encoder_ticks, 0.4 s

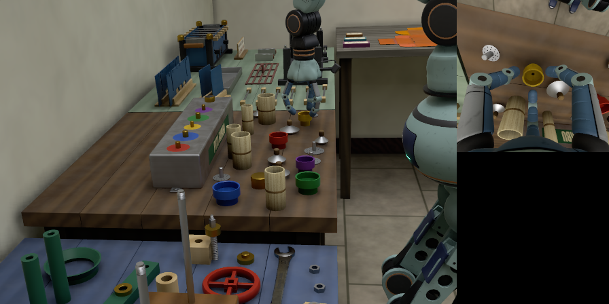R joints 33 32 120 10 22 -113, 333 -229 847, 0 0 -100, 33 94 0, 50, tips 0 -33 146, 28 16 146, -28 16 146. Torso joints 288. Base. Camera 252 1434 1352, 17 -92 -35, -98 -16 -6
2421,2412,3418,2166,2299,767,50,0,-33,146,28,16,146,-28,16,146,288,0,0,2048

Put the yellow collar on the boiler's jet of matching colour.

2419,2435,3416,2176,2276,757,50,0,-33,146,29,16,146,-29,16,146,288,0,0,2048
